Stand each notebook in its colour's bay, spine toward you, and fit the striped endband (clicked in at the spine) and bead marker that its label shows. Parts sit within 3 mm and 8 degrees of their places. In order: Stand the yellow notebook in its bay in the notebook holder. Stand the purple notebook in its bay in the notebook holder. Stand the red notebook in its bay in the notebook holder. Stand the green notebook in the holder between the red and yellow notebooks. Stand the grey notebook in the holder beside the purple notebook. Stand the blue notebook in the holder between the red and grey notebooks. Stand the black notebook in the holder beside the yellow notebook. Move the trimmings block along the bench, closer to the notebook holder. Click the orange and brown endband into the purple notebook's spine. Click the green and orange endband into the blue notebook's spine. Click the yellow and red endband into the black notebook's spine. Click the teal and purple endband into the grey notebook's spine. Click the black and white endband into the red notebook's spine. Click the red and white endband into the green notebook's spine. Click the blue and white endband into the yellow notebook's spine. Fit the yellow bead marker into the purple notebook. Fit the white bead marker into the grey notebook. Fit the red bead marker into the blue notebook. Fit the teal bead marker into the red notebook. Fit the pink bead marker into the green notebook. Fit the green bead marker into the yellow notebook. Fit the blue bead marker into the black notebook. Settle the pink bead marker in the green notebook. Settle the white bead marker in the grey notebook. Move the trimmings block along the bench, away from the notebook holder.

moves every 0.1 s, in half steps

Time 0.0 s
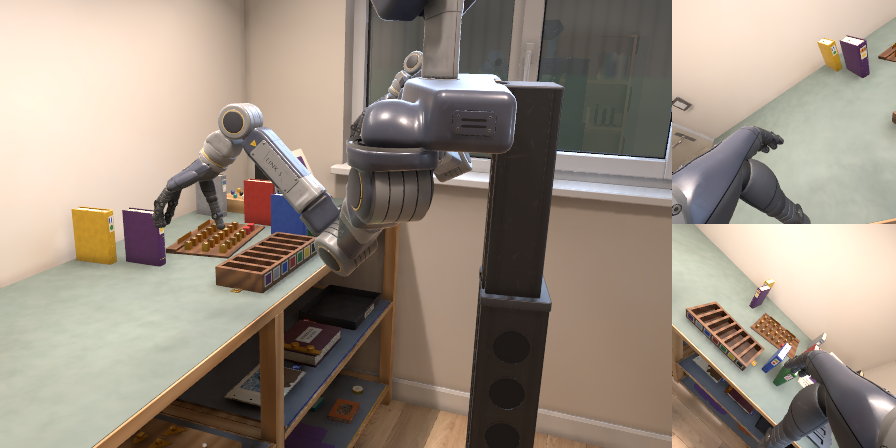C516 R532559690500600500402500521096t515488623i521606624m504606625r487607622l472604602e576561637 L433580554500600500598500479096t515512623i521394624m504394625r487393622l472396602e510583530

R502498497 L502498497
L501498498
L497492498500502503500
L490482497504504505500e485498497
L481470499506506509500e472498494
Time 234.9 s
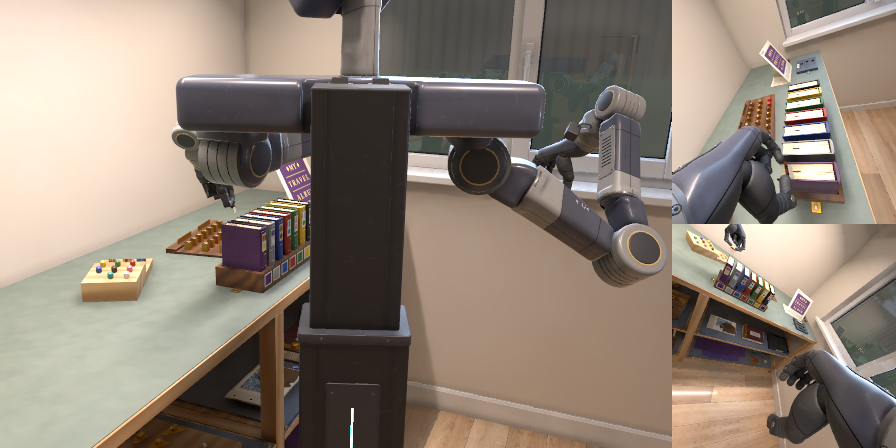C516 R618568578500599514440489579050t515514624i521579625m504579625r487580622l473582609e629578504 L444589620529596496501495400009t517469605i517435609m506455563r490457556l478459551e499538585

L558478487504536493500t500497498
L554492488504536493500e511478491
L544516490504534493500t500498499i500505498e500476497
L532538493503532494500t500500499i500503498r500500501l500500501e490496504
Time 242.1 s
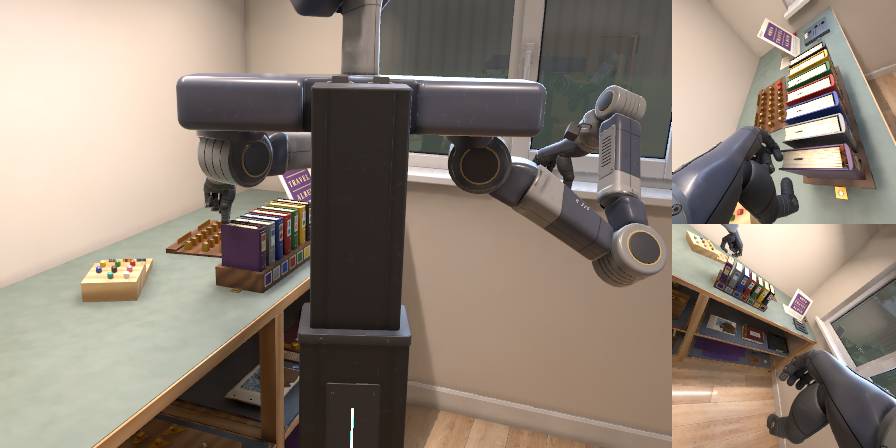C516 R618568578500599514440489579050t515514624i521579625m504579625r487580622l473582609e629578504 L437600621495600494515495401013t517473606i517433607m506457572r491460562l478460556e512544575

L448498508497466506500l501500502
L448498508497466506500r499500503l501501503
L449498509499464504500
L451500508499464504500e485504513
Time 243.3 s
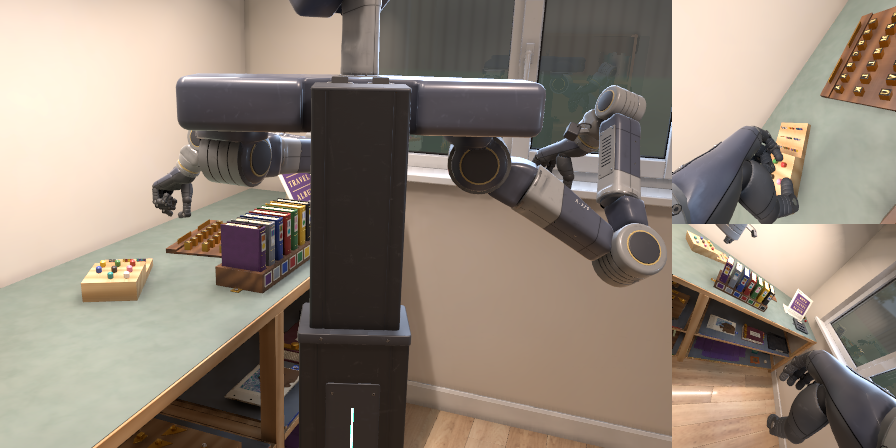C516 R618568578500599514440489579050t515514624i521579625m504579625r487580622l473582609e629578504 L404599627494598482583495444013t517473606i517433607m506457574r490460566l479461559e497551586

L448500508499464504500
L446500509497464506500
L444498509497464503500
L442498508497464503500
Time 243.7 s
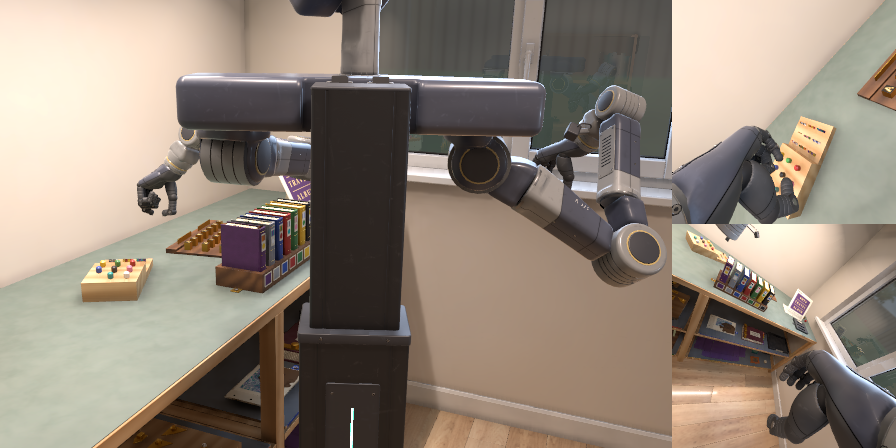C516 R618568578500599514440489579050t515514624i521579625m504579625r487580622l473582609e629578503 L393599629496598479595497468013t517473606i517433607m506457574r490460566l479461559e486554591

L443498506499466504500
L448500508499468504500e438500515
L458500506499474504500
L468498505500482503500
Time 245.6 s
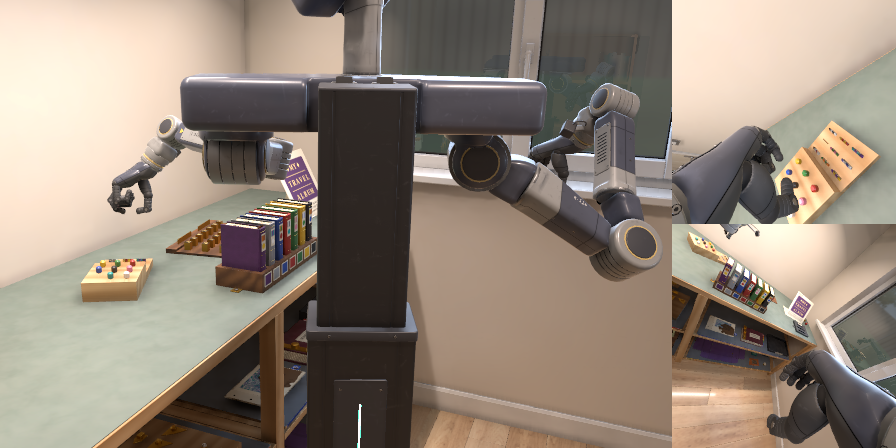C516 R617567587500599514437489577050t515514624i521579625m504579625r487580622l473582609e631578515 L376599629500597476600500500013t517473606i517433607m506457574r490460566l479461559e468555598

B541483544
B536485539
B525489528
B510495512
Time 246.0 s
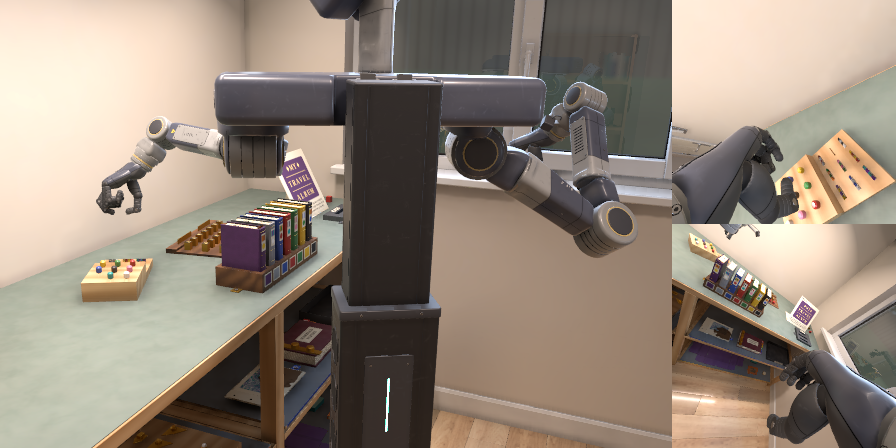C516 R613569618498599512428490569050t515514624i521579625m504579625r487580622l473582609e635578544 L370600631503597475599500512013t517473606i517433607m506457574r490460566l479461559e463555607

hold
hold
hold
hold
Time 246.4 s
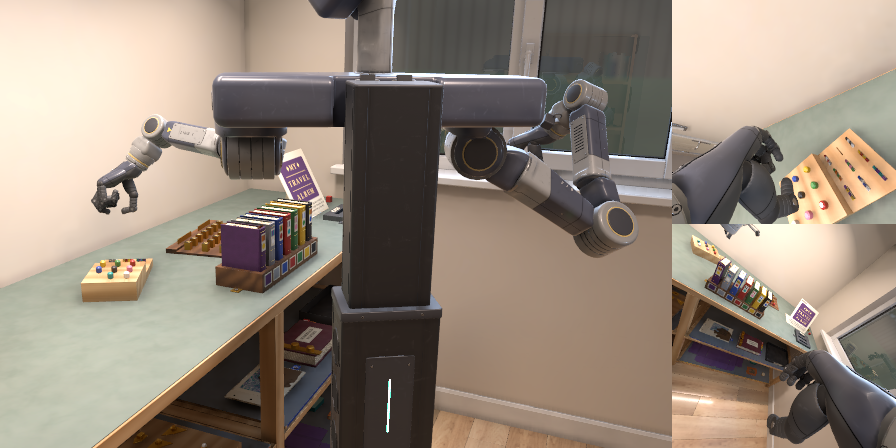C516 R613568614498599514428489569050t515514624i521579625m504579625r487580622l473582609e635578543 L369598627503597477599500512013t517473606i517433607m506457574r490460566l479461559e463554607

hold
hold
hold
hold
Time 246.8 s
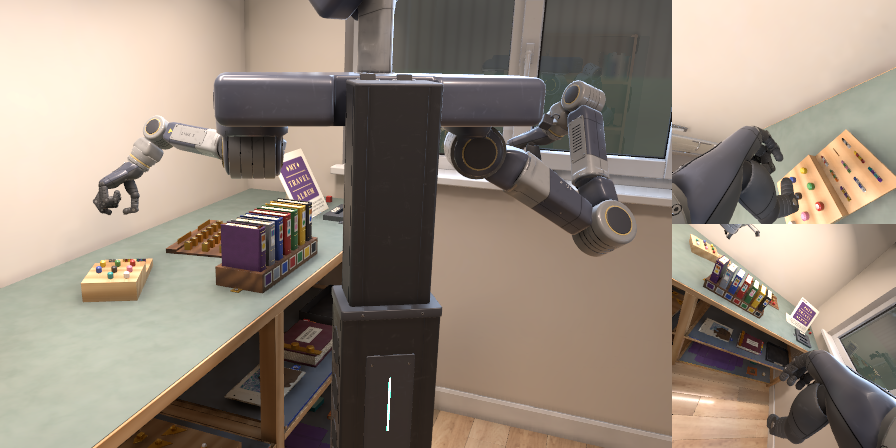C516 R613568616498599513428489569050t515514624i521579625m504579625r487580622l473582609e635578544 L369599629503597476599500512013t517473606i517433607m506457574r490460566l479461559e463555607

hold
L499522498
L498550501
L499576498
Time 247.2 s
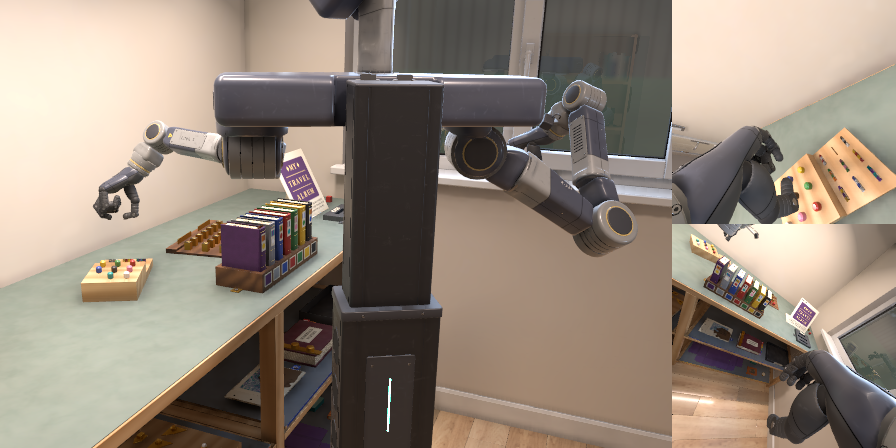C516 R613568616498599514428489569050t515514624i521579625m504579625r487580622l473582609e635578544 L369604629503597476599500512013t517473606i517433607m506457574r490460566l479461559e463557607

L499590498e493542488
L499596498e491540487
L499590498
L498572497
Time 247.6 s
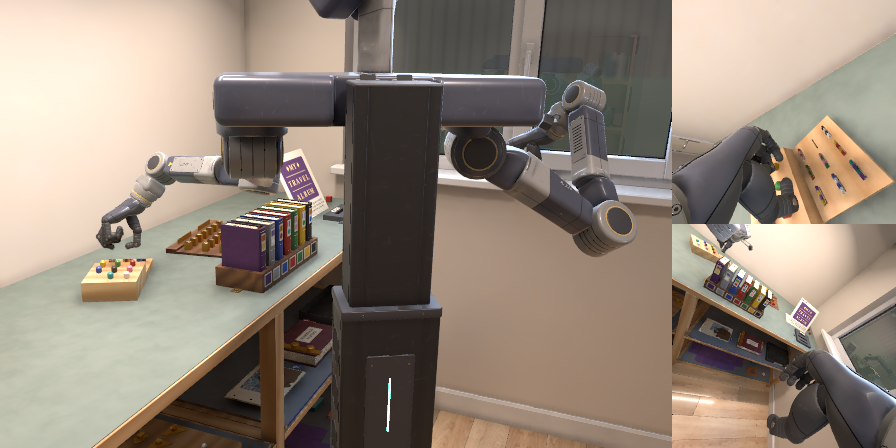C516 R613568616498599514428489569050t515514624i521579625m504579625r487580622l473582609e635578544 L369624629503597476599500512013t517473606i517433607m506457574r490460566l479461559e461567604

L499550498
L500526500
L500508497
hold
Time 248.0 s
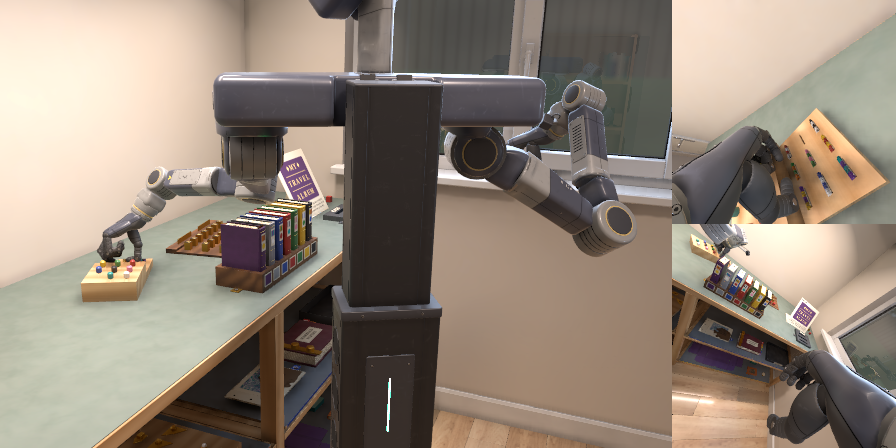C516 R613568616498599514428489569050t515514624i521579625m504579625r487580622l473582609e635578544 L369632629503597476599500512013t517473606i517433607m506457574r490460566l479461559e460570602

hold
hold
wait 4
L498498497
hold
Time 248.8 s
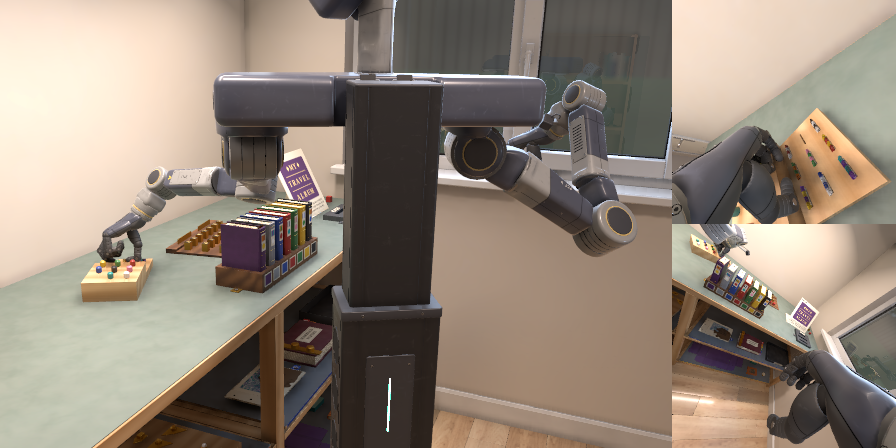C516 R613568616498599514428489569050t515514624i521579625m504579625r487580622l473582609e635578544 L369631629503597476599500512013t517473606i517433607m506457574r490460566l479461559e460570602

L499498498
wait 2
L500506500
L500514500
L500516500
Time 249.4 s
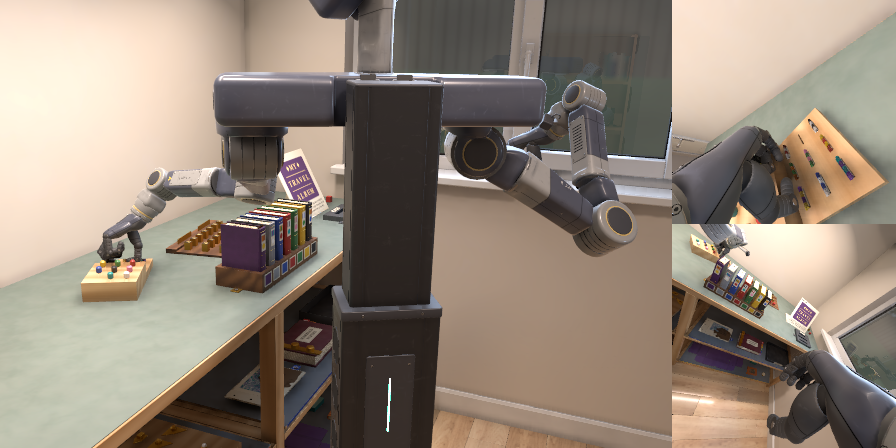C516 R613568616498599514428489569050t515514624i521579625m504579625r487580622l473582609e635578544 L369633630503597476599500512013t517473606i517433607m506457574r490460566l479461559e459571602

L500516500
L499514498
L499512498
L500514497i500499501
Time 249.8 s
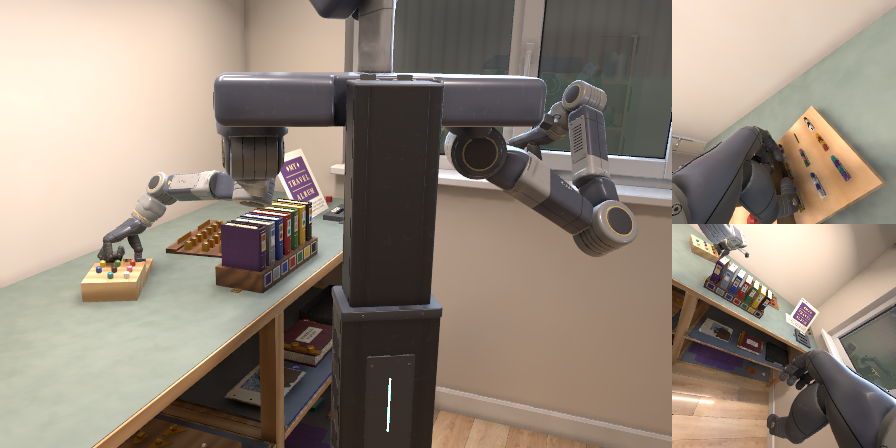C516 R613568616498599514428489569050t515514624i521579625m504579625r487580622l473582609e635578544 L369635630503597476599500512013t517473606i517433606m506457574r490460566l479461559e458572601

L500516497
Lt500496500i500503502
hold
Lt501496500
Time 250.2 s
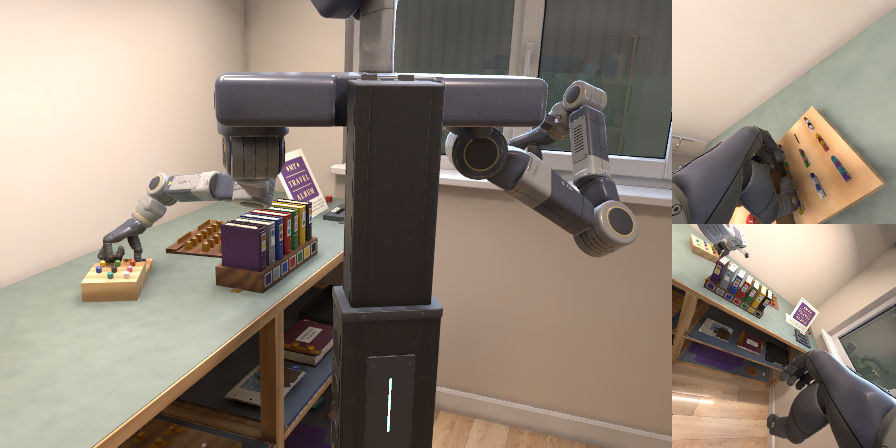C516 R613568616498599514428489569050t515514624i521579625m504579625r487580622l473582609e635578544 L368635630502597476599501512011t517472606i518435606m506457574r490460566l479461559e458572601

Lt500501500i500503502
Li500503502
Lt501500500i500501500
Lt501496499i500502499m500500498r500499498l500500498
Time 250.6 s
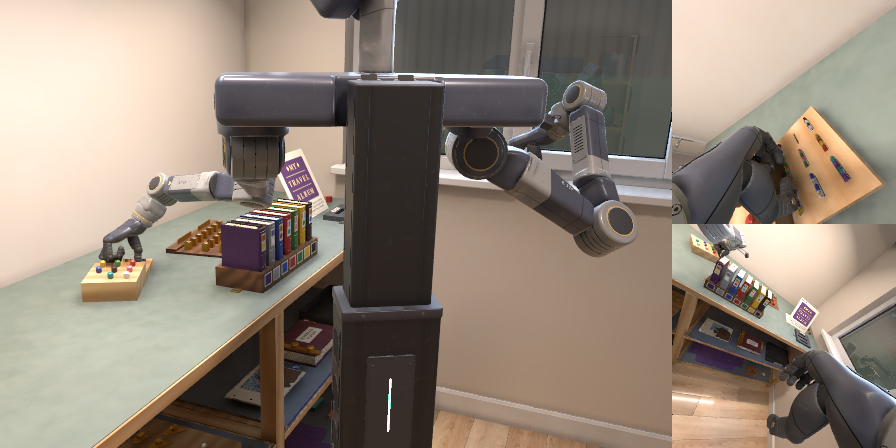C516 R613568616498599514428489569050t515514624i521579625m504579625r487580622l473582609e635578544 L368635630502597476599501512010t516472606i518438607m506457574r490460566l479461559e458572601

Lt502493498i501503498m500500497r500500497
Lm500500497l501500497
Lm500500497r500500497
Lm500500497r500500497l501499498
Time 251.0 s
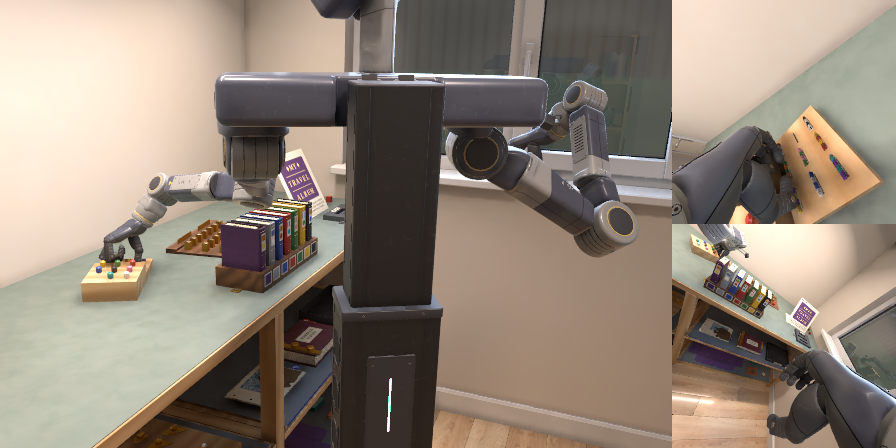C516 R613568616498599514428489569050t515514624i521579625m504579625r487580622l473582609e635578544 L369635630502597476599500512009t517470606i518436606m506457571r490460563l479461556e458572601

Lm500500497l500500498
Lm500500497r500500497l500500498
hold
L499510498t501496498m500500497r500499497l500499498
L499508498
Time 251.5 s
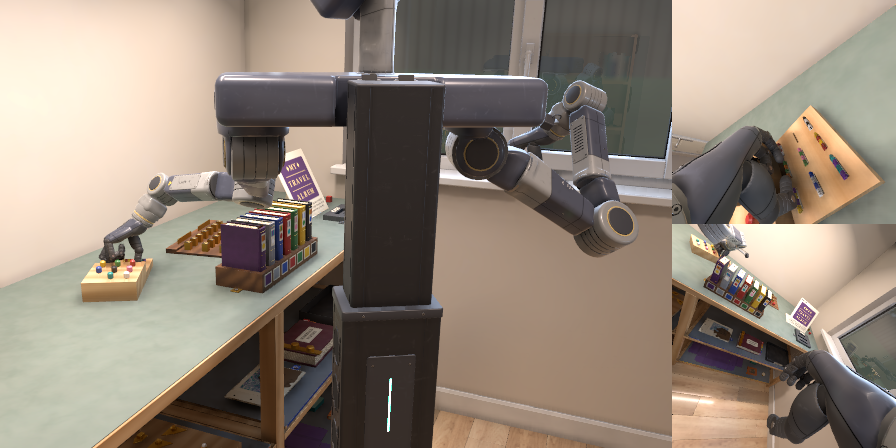C516 R613568616498599514428489569050t515514624i521579625m504579625r487580622l473582609e635578544 L369635630503597476599500512009t517470606i518436606m506456566r490460559l479460553e458572601

L498504497m500500497r500499498l500499498
L498500497
L499494498
L499490498m500499499r500499499l500499499e502488506
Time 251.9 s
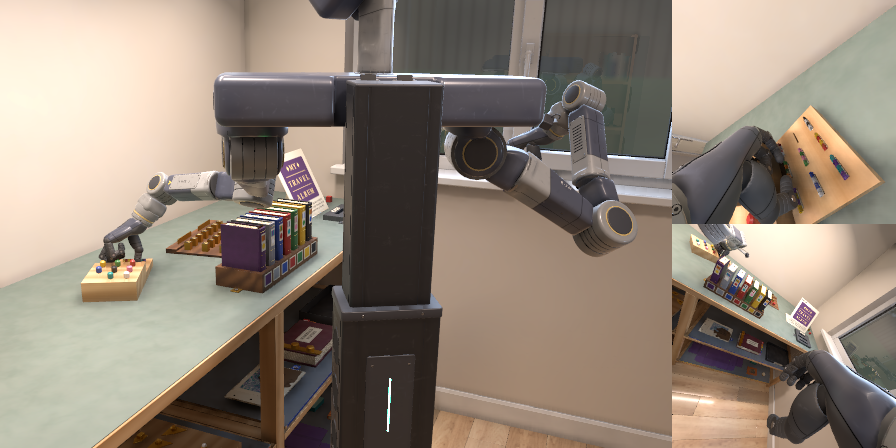C516 R613568616498599513428489569050t515514624i521579625m504579625r487580622l473582609e635578544 L369635630503597476599500512009t517470606i518436607m506456564r490459557l478459552e458572601

L498486497t501495498i501507498
L500474497500504500500
L503456498502512499500t500495498i500506498r499499499
L520450500504522495500
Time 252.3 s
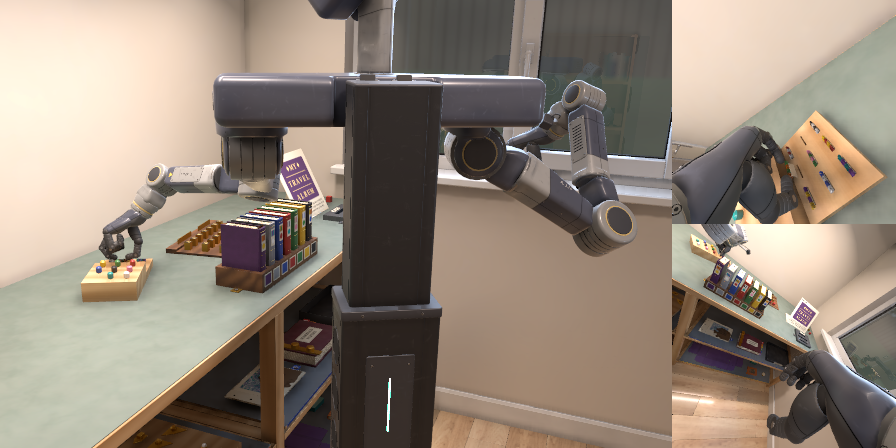C516 R613568616498599514428489569050t515514624i521579625m504579625r487580622l473582609e635578544 L369628630502597477600499506009t518470606i518436608m506456563r490458556l478458551e461569603

L543458501505530494500r499499499
L560466501505534494500e576476506
L566468502504536495500i501506497r500499500e576472502
L567470503504536495500e569470499
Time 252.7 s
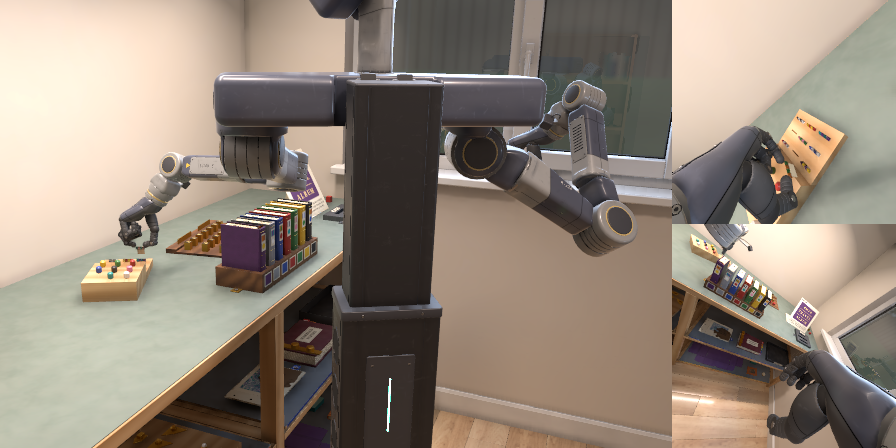C516 R613568616498599513428489569050t515514624i521579625m504579625r487580622l473582609e635578544 L383620631501598480598495480009t517470607i518436608m506456563r490457556l478458551e477564604

L564472503504536492500
L561472502504536492500
L561472502504536492500
L562472504504536492500
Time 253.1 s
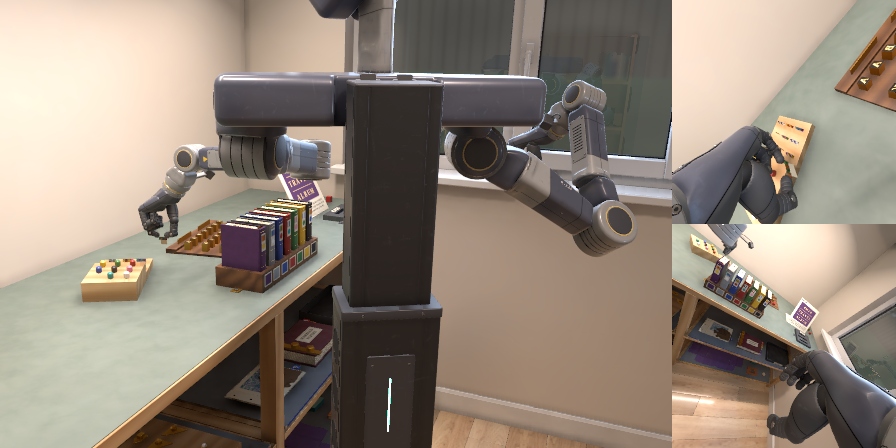C516 R613568616498599514428489569050t515514624i521579625m504579625r487580622l473582609e635578544 L397614632501599483588491454009t517470607i518436607m506456563r490457556l478458551e490557603

L562470504504536492500e543464491
L562470504504536492500e540462490
L564470503504536492500e536466488
L564470503504536492500e537472486
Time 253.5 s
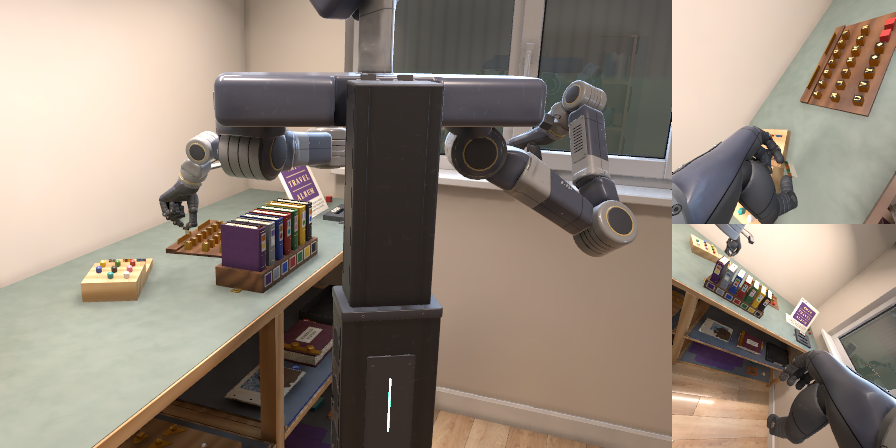C516 R613568616498599514428489569050t515514624i521579625m504579625r487580622l473582609e635578544 L411607634502599486572489431009t517470607i518436607m506456563r490457556l478458551e499549601

L564470503505536494500e535472484
L564470503507536492500e531470485
L562470504506536491500e525472487
L562470504504536492500e527472486
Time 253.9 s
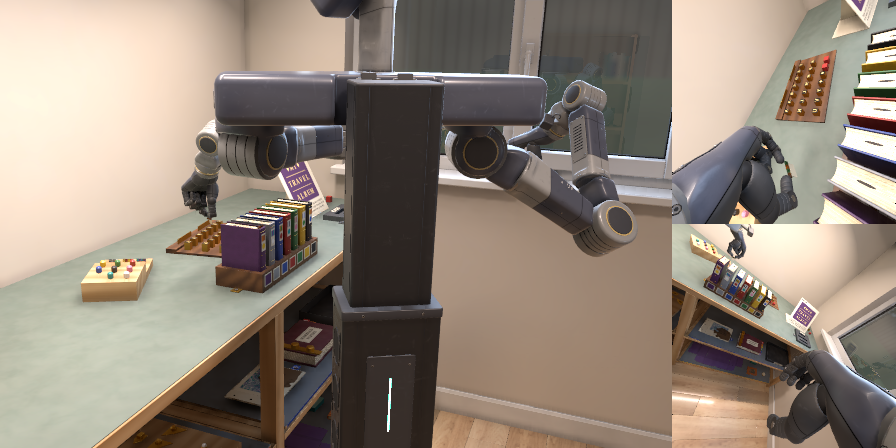C516 R613568616498599514428489569050t515514624i521579625m504579625r487580622l473582609e635578544 L426601635504599490550489414009t517470607i518436607m506456563r490457556l478458551e507543597

L562470504504536492500e522474486
L562470504504536492500e519472486
L561470505505536494500e521474485
L561472502505536494500e518474484
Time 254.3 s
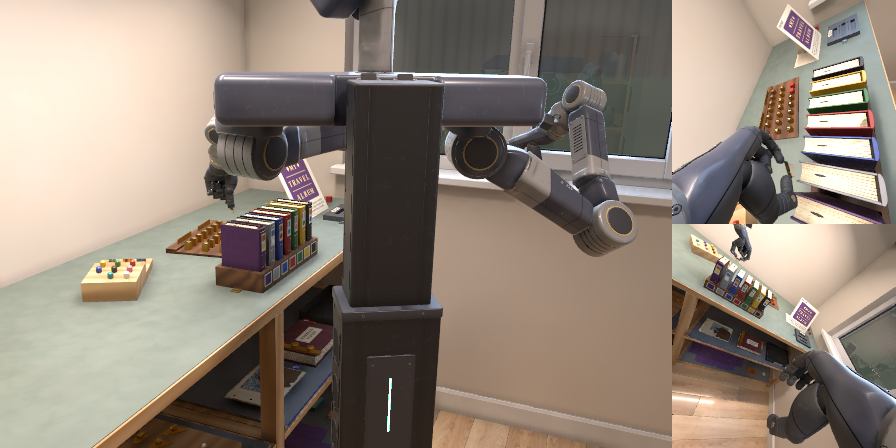C516 R613568616498599514428489569050t515514624i521579625m504579625r487580622l473582609e635578544 L440594637506600492524491403009t517470607i518436607m506456563r490457556l478458551e512537593

L561470502504536492500
L561470505506534491500
L561470505506534491500
L560476504504536492500
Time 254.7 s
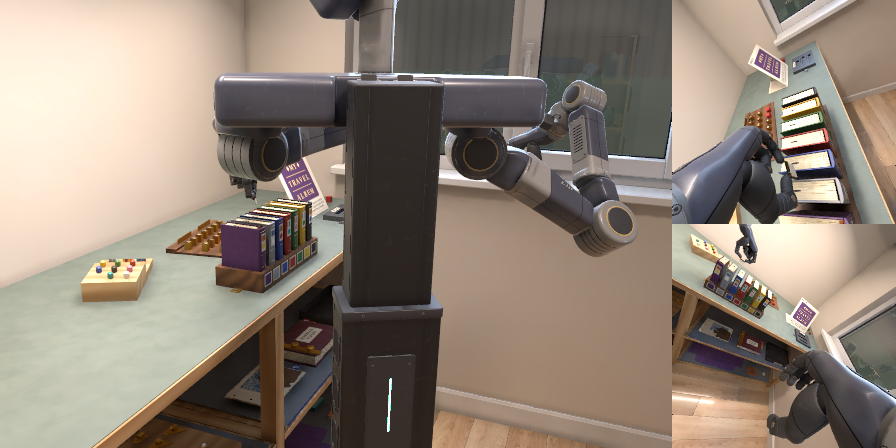C516 R613568616498599514428489569050t515514624i521579625m504579625r487580622l473582609e635578544 L454588638509599494497494400009t517470607i518437607m506456563r490457556l478458551e515532590

L557486503504536492500e504478492
L548504502505536494500
L538526502505534494500
L523542501504528492500
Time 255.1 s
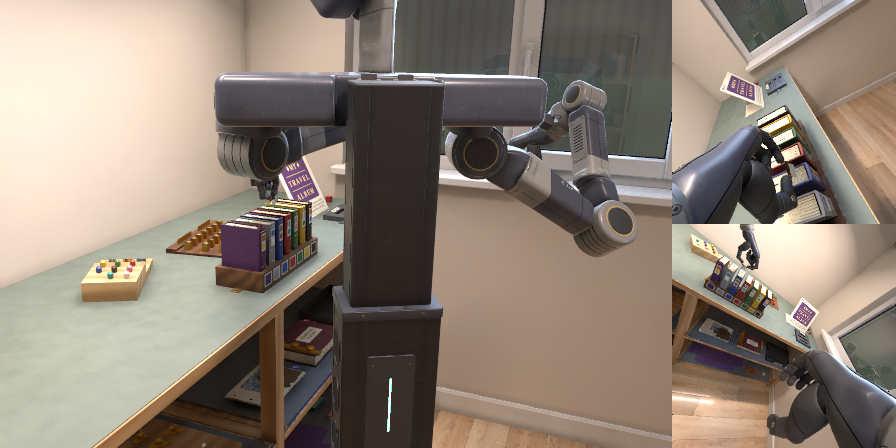C516 R613568616498599514428489569050t515514624i521579625m504579625r487580622l473582609e635578544 L464590639512599494471498404009t517470607i518437607m506456563r490457556l478458551e516531589

L509546499504520495500
L500534497503512498500
hold
L498502497
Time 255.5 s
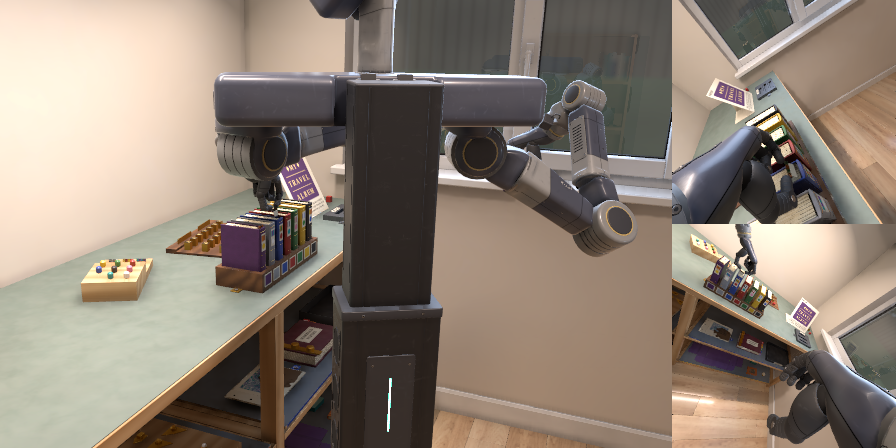C516 R613568616498599514428489569050t515514624i521579625m504579625r487580622l473582609e635578544 L465596639514599495463500407009t517470607i518437607m506456563r490457556l478458551e514535591

hold
hold
hold
Lt499495498i501507497
hold
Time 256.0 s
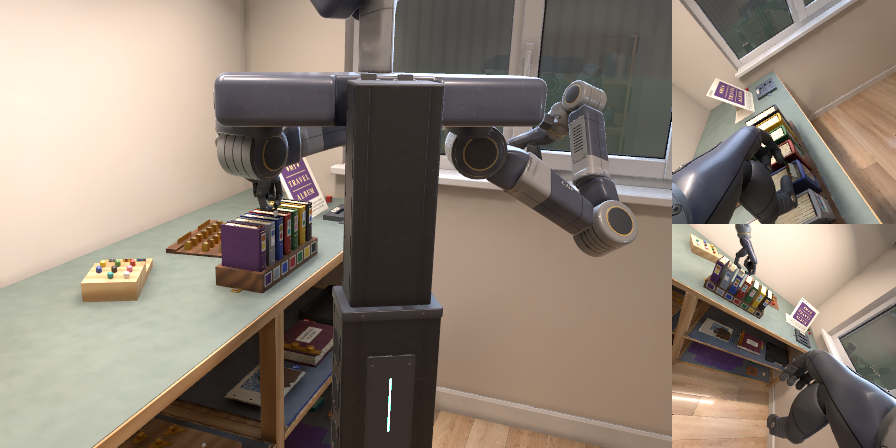C516 R613568616498599514428489569050t515514624i521579625m504579625r487580622l473582609e635578544 L465596639514599495464500407009t517470607i518437607m506456563r490457556l478458551e514535591

hold
hold
hold
hold
L497510500499498498500
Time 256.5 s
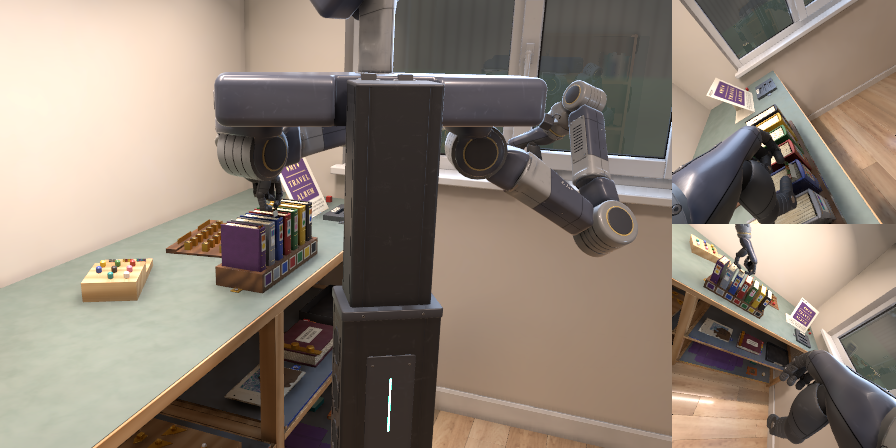C516 R613568616498599514428489569050t515514624i521579625m504579625r487580622l473582609e635578544 L465596639514599495464500407009t516471607i518437607m506456563r490457556l478458551e514535591

L497518500498496497500
L503514498498496497500e500498500
L509504496
L508504494
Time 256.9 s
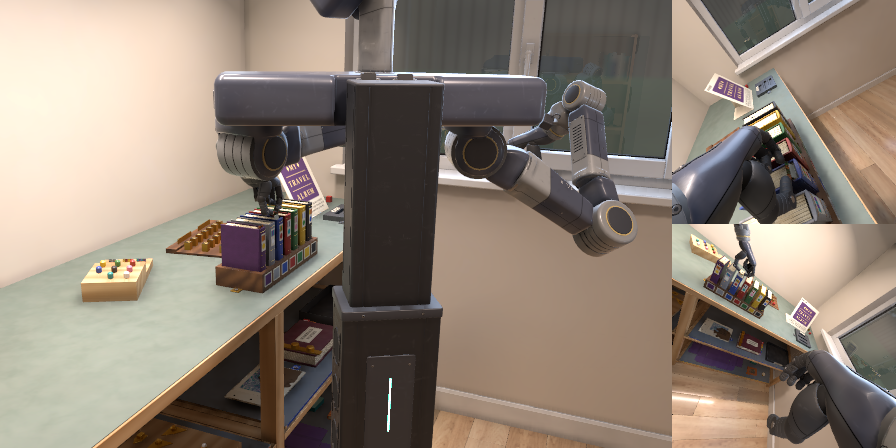C516 R613568616498599514428489569050t515514624i521579625m504579625r487580622l473582609e635578544 L466599639516599494466500406009t516470607i518437607m506456563r490457556l478458551e514535591

L504506495502500503500
L502508496506500515500
L502506496510500527500
L504506495512500526500
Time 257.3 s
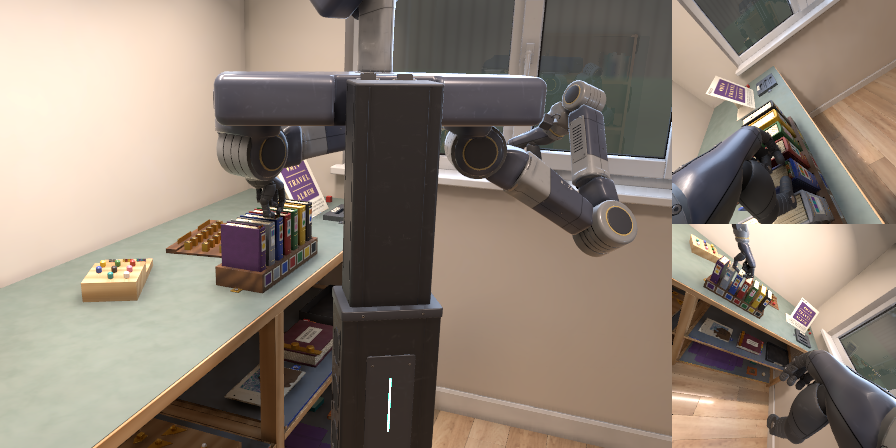C516 R613568616498599514428489569050t515514624i521579625m504579625r487580622l473582609e635578544 L466601639505600498466500406009t516470607i518437607m506456563r490457556l478458551e520538586

L502504496509500519500t500496498i501504498
L500504497503500510500t500499500i500501500
Lt500503501i499496502
Lt500505501i499494502
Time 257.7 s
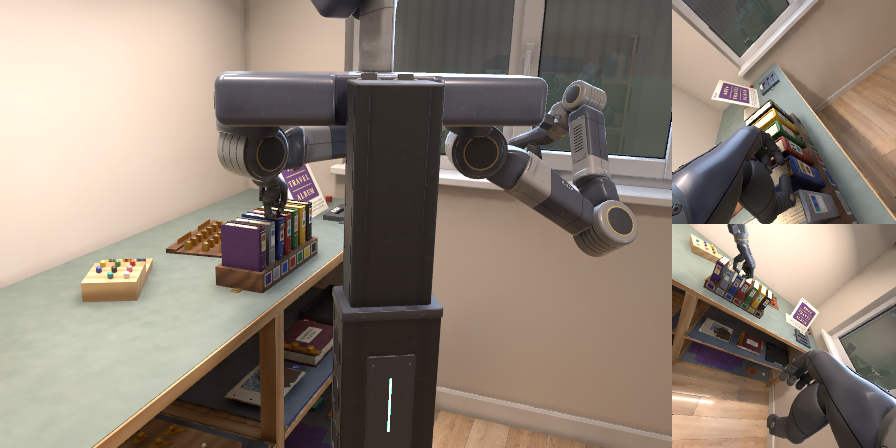C516 R613568616498599514428489569050t515514624i521579625m504579625r487580622l473582609e635578544 L467601639496600502466500406006t516469606i518440606m506456563r490457556l478458551e524540582

Lt500505500i499494501
hold
Lt500502500
Li500498501
